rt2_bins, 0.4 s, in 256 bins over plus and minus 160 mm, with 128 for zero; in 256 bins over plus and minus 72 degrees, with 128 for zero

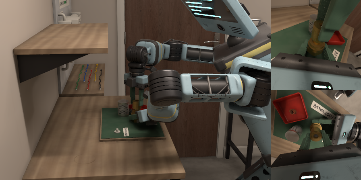R 521 31 949, 0 1 -100, -85 53 1, 37. L 521 32 884, 68 -63 -38, -68 -73 0, 49. Base. Camera 248 1393 1423, 19 -94 -29, -98 -20 0

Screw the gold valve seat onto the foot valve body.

0 128 128 121 128 128 128 255 128 128 128 128 128 128 164 128 128 128
